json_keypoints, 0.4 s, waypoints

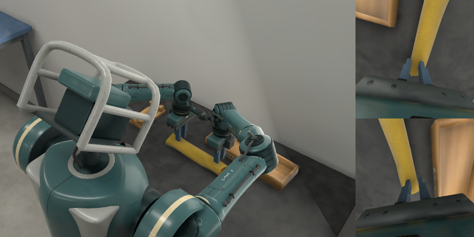R 542 -21 49, -1 1 -100, 100 -3 -1, 20. L 544 157 48, -1 1 -100, -100 4 1, 20. Base. Camera -323 -525 1050, 60 48 -64, 63 -78 1
{"right": {"points": [542.4, -21.8, 168.7, 521.8, -20.3, 48.8, 561.5, -21.6, 48.5]}, "left": {"points": [544.6, 155.7, 168.4, 523.6, 157.4, 48.6, 563.6, 156.0, 48.2]}, "base": [0.0, 0.0, 0.000]}

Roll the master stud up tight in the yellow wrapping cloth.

{"right": {"points": [546.0, -22.0, 162.6, 525.2, -20.8, 42.8, 564.8, -21.9, 42.5]}, "left": {"points": [531.9, 156.9, 169.4, 511.0, 158.9, 49.6, 550.6, 157.5, 49.2]}, "base": [-0.1, 0.2, 0.000]}
